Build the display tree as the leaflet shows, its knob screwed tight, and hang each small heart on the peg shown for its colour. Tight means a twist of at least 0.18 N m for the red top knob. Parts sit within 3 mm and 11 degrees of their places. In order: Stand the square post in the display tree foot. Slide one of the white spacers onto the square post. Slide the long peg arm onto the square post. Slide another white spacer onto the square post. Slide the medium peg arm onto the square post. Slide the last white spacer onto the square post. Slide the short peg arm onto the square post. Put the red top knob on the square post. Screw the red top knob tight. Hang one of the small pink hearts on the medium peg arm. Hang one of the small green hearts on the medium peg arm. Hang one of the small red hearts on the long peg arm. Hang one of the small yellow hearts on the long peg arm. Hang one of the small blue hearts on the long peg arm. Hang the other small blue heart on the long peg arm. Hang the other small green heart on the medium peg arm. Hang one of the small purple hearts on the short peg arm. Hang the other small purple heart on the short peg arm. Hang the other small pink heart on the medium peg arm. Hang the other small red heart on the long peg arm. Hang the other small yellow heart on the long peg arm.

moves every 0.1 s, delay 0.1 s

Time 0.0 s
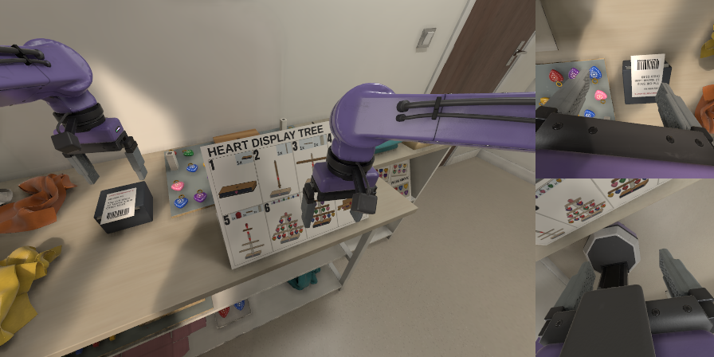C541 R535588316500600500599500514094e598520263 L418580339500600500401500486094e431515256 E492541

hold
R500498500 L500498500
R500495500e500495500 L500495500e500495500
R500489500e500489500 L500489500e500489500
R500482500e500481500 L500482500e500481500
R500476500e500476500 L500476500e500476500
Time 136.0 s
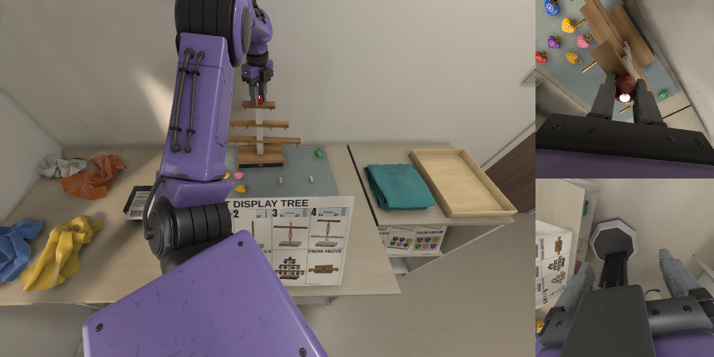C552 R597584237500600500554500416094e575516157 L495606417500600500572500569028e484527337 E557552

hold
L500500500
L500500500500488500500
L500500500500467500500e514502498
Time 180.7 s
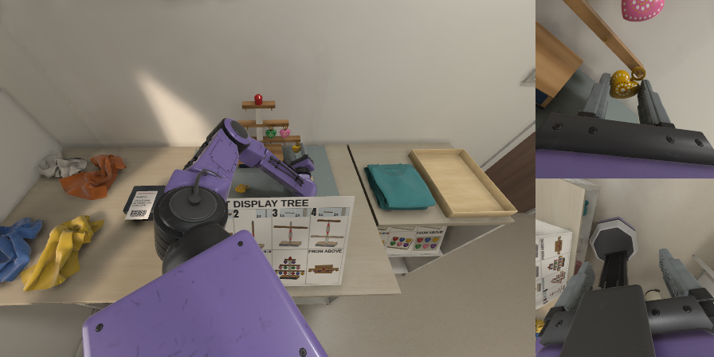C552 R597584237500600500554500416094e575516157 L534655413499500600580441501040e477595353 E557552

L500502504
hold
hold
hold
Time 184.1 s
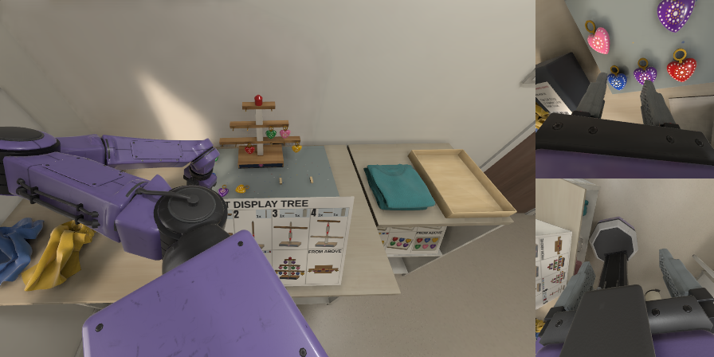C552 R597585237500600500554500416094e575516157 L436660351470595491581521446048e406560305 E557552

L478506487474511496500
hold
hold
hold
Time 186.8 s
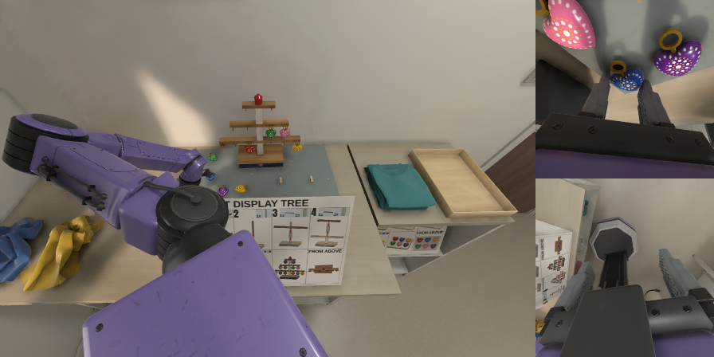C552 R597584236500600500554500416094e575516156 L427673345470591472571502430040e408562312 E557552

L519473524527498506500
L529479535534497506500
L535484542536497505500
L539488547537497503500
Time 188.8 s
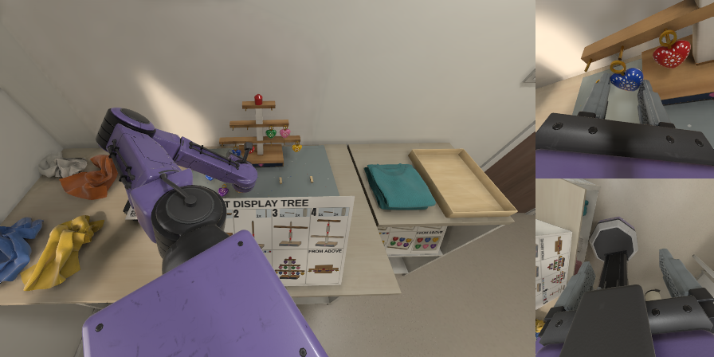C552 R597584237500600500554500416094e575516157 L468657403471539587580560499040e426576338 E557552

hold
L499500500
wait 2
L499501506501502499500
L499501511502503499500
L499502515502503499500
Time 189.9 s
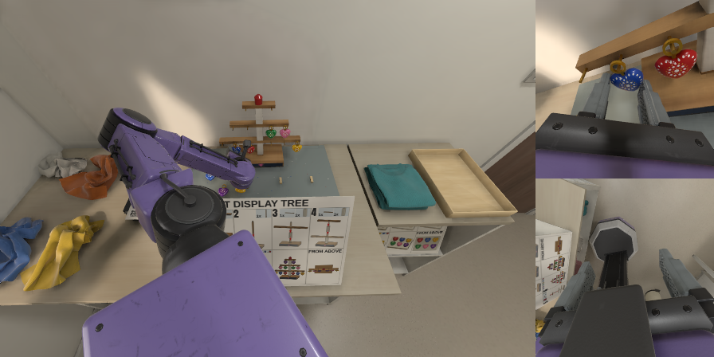C552 R597584237500600500554500416094e575516157 L467658409474538589581559498040e427577339 E557552

hold
L500500501
hold
hold
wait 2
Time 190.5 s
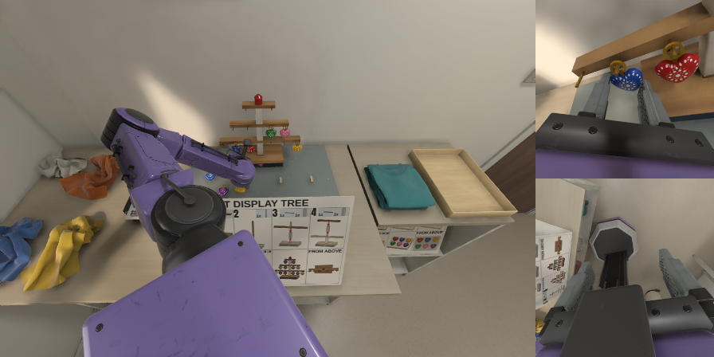C552 R597584237500600500554500416094e575516157 L467658410474538589581559498040e427577340 E557552

hold
L501499499
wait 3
L500500500500500500514
L500500500500500500506
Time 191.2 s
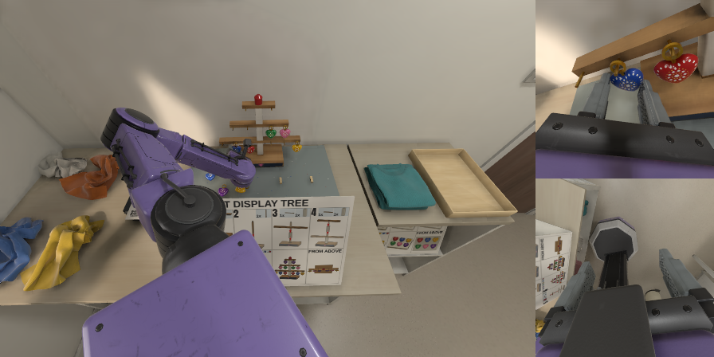C552 R597584237500600500554500416094e575516157 L468658410474538589581559498048e427577340 E557552

hold
hold
hold
hold
L501500484
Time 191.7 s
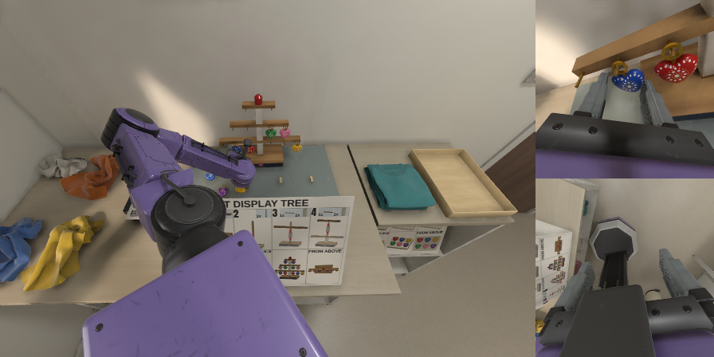C552 R597584237500600500554500416094e575516157 L468658410474538589581559498046e427577340 E557552

L500500469498500499500e494494497
L496502462490500497500
L489502467480500495500
L481503475472500493500
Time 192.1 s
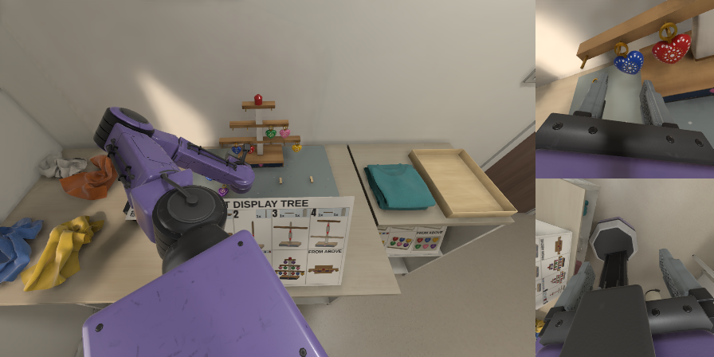C552 R597584237500600500554500416094e575516157 L466659400475546585582557493046e423574336 E557552

L475502481468500491500
L470502485467500490500
L468501487467500490500
L467501488467501490500
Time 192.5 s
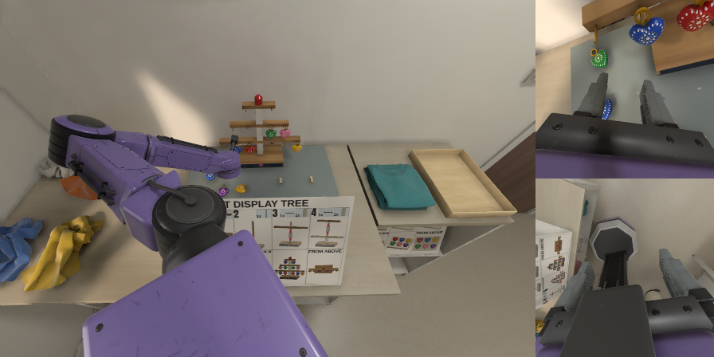C552 R597584237500600500554500416094e575516157 L457660394481576562587543475046e412569321 E557552

L467500489467501490500
L468500491467501490500
L470501492467500490500
L475505492467500489500
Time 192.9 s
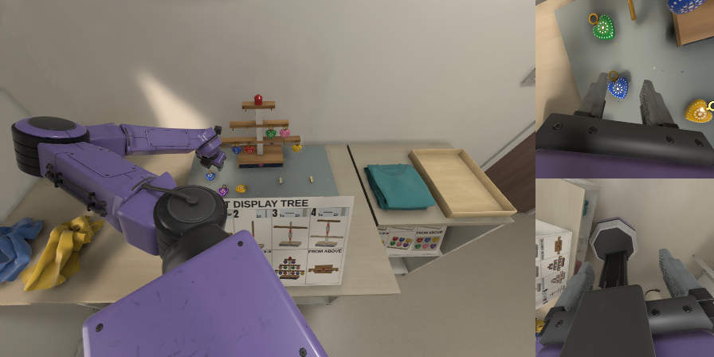C552 R597584237500600500554500416094e575516157 L446660391490595529590521462046e410565316 E557552

L481507492468500490500
L490506494477501492500
L496503497
hold
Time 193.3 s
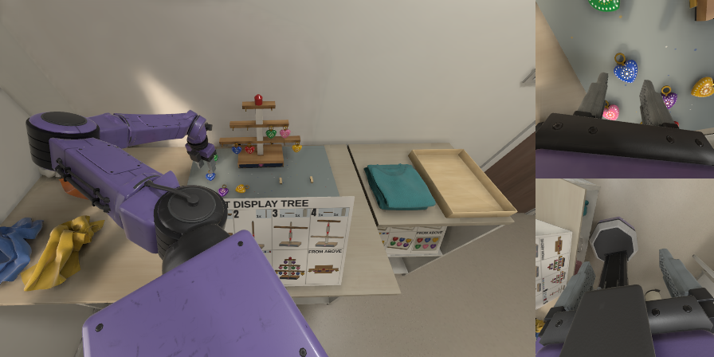C552 R597584236500600500554500416094e575516156 L442663388500600501591500458046e412566321 E557552

hold
L500499499
hold
L500507500500500500510
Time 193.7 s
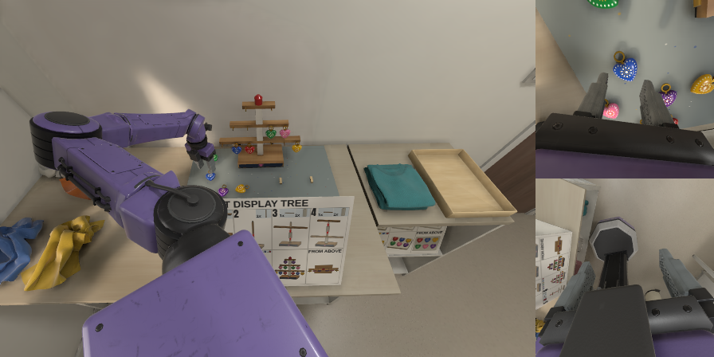C552 R597584237500600500554500416094e575516157 L441662388500600500591500458046e412566321 E557552

L500519500e505503508
L500528500
L499530500
L500526500
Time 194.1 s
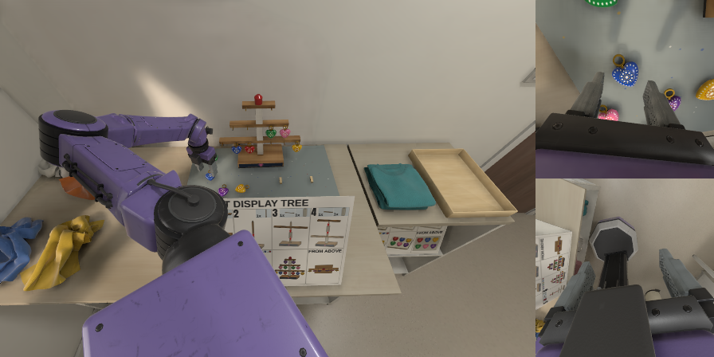C552 R597584237500600500554500416094e575516157 L441669388500600500591500458056e414568324 E557552

L500522500
L500516500
hold
hold
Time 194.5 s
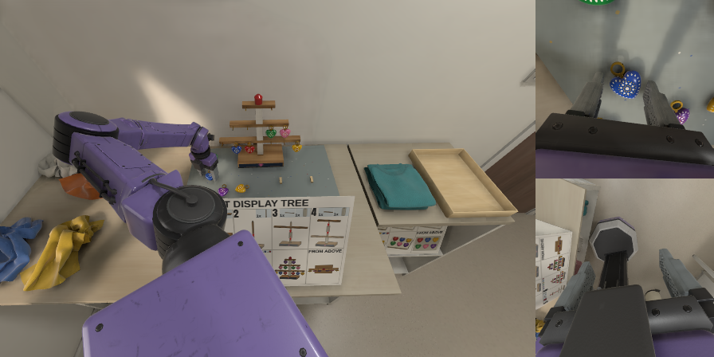C552 R597584237500600500554500416094e575516157 L441676388500600500591500458056e415570326 E557552

hold
hold
L500500499500500500481
hold
hold
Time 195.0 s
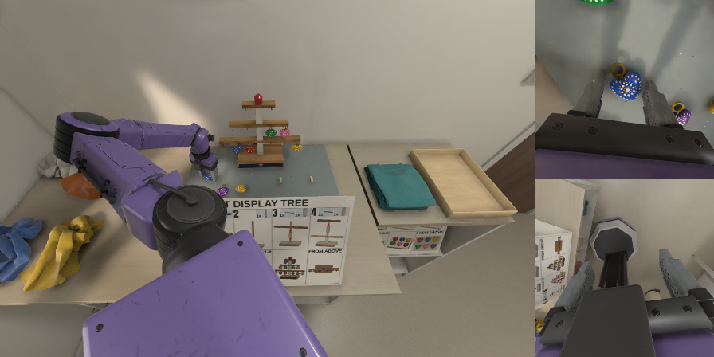C552 R597584237500600500554500416094e575516157 L441676388500600500591500458040e415570326 E557552

hold
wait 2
L503487502505500500500
L508476503511501501500
L522470505520502502500
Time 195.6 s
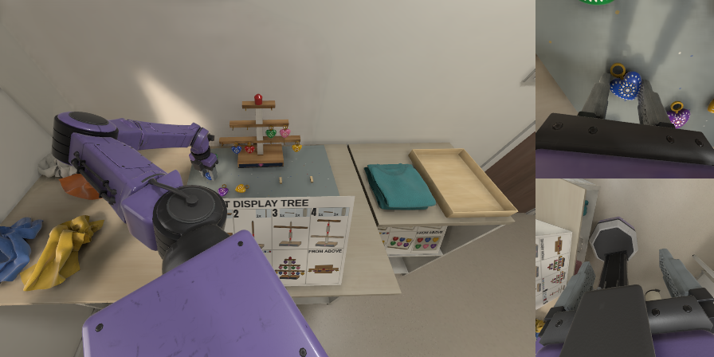C552 R597584236500600500554500416094e575515156 L442673388500600504591502458040e414569324 E557552

L539472506528503502500
L557477508534504502500
L569480509536505502500
L575484510536504503500
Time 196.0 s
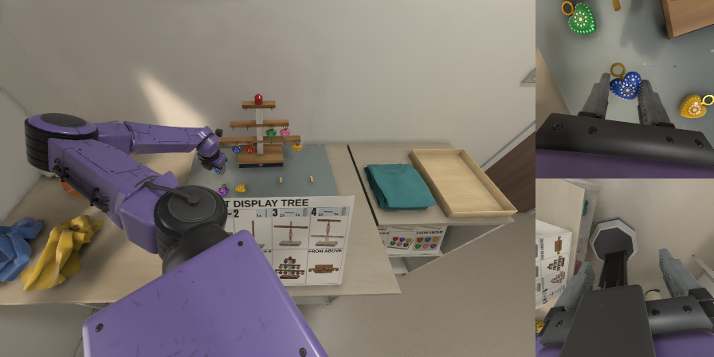C552 R597584237500600500554500416094e575516157 L457664391497592538589520458040e411566320 E557552

L578486511536504503500
L578488512536503503500
L578488513536504503500
L577488513536503504500
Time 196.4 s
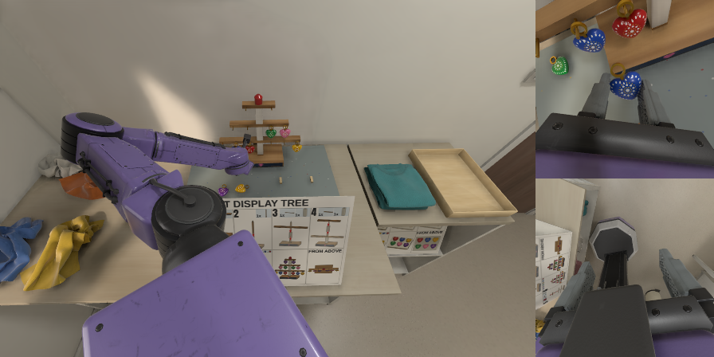C552 R597584237500600500554500416094e575516157 L483660395497570571586539466040e420574333 E557552

L576489514536503504500
L574490516537502505500
L569491518537502505500
L557491522536501505500
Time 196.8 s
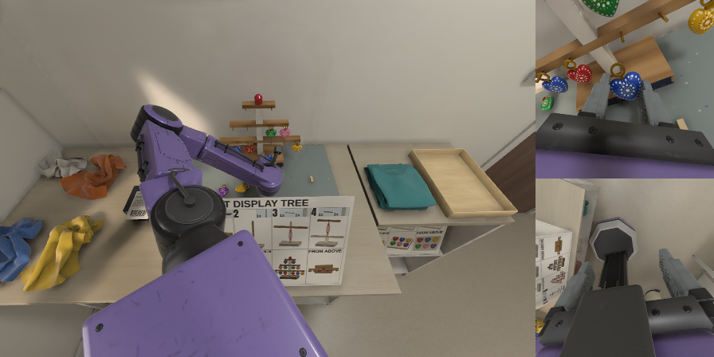C552 R597584237500600500554500416094e575516156 L508657400497535594583554483040e446582350 E557552

L543492524533501505500e569526515
L525494518523500504500e544520506
L511497510
hold
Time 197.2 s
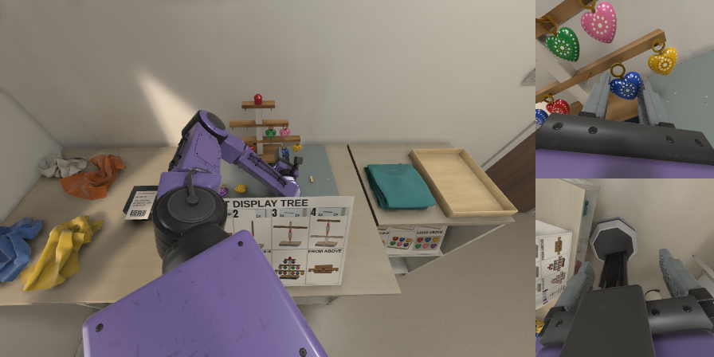C552 R597584236500600500554500416094e574516156 L519655406497506600580560499040e464590354 E557552

hold
hold
hold
hold
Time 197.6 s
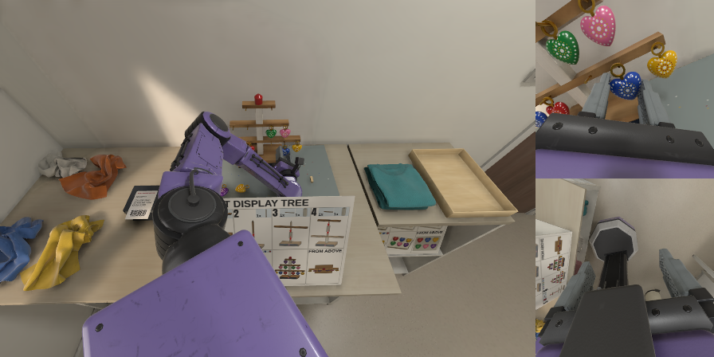C552 R597584237500600500554500416094e575516157 L519654406496505600580560500040e465590354 E557552

L499501506498503498500
L499501511497506497500
L499501515497506497500
L499502515
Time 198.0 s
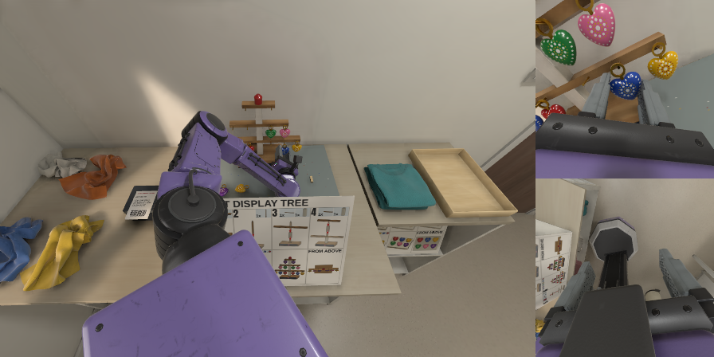C552 R597584237500600500554500416094e575516157 L519655409501507600581558495040e462589354 E557552

L499503515
L500504514
L500504509
hold
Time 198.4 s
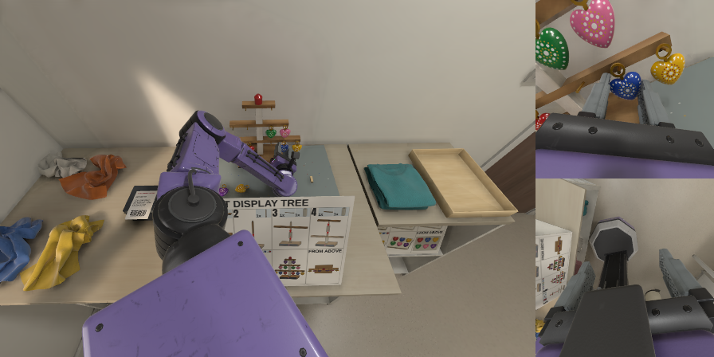C552 R597584237500600500554500416094e574516157 L519656414502508600581558494040e462589354 E557552

hold
hold
hold
L500500500500500500506
hold
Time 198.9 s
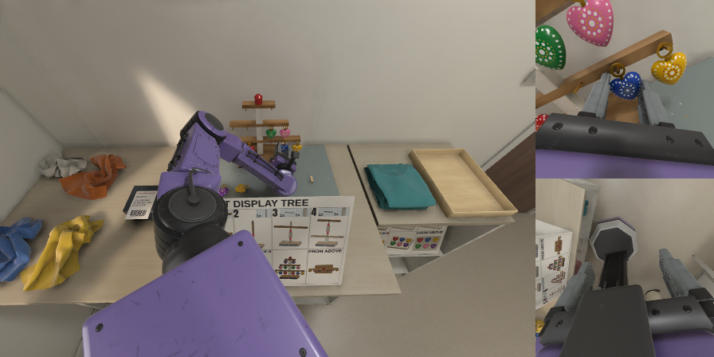C552 R597584237500600500554500416094e575516157 L519656414502508600581558493042e462589354 E557552

hold
hold
L501499488
L501500476499500499500
